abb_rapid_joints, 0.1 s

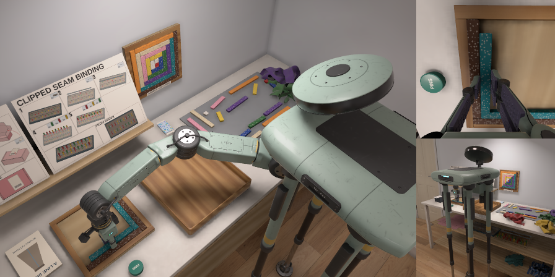R joints -44 100 -100 59 -76 87 6, 421 629 44, 0 0 -100, 100 9 0, 21. Torso joints 603. Base. Camera -213 710 1203, 52 -42 -74, -61 -79 2
MoveAbsJ [-43.6,100.2,-99.6,59.1,-76.4,87.3,6.1], vmax, fine, tool0;
g_MoveTo 20.5;
Set_torso [603.2];
Set_base [0.0,0.0,0.0];

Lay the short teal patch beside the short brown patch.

MoveAbsJ [-43.7,100.2,-99.6,58.9,-76.3,87.4,5.9], vmax, fine, tool0;
g_MoveTo 10.8;
Set_base [-0.2,0.0,0.0];
